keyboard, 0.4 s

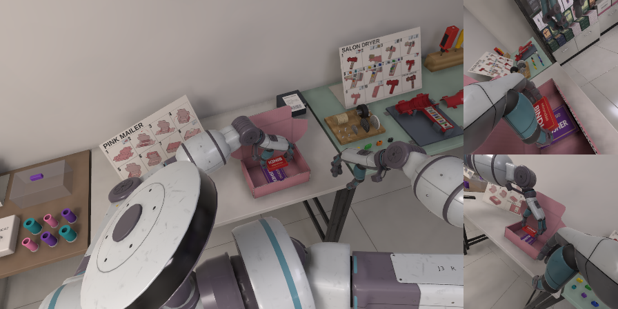R 288 966 662, -19 98 -2, -53 -9 84, 41, tips 21 27 154, 30 89 155, 5 89 154. L 67 1050 825, -3 100 6, -95 -1 -32, 80, tips 22 -8 153, 30 -109 154, 6 -109 155. Base. Camera 2029, -8 77 64, 99 11 0

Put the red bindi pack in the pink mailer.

L> a3 f40 w13 x15
